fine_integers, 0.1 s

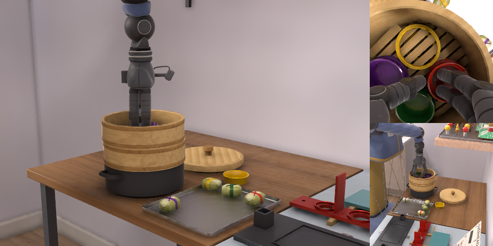R 567 -284 167, 0 0 -100, -61 -79 0, 17, tips 0 -21 175, 15 19 178, -15 19 177. Base. Camera -120 -1376 471, 59 78 -22, 80 -60 -1
56685,-28388,16686,-29721,10158,-35,1728,0,-2078,17550,1517,1871,17755,-1517,1928,17745,0,0,0

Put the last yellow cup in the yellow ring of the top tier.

56692,-28417,16669,-29712,10158,-41,2063,0,-2237,17607,1517,2080,17758,-1517,2135,17790,7,4,1
